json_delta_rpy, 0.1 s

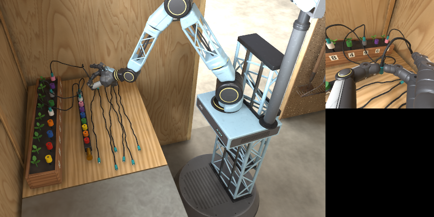R 701 -419 1063, 75 -54 -38, -54 -83 13, 5, tips 0 -10 156, 30 94 176, 0 18 158, -30 95 176. Base. Camera 822 1014 2073, -28 -70 -66, -93 36 2

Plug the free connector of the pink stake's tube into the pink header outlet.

{"arm": {"position": {"x": 13.6, "y": 4.6, "z": -11.1}, "rotation": {"roll": -0.6, "pitch": -3.3, "yaw": -0.7}, "grip": 0.00}}
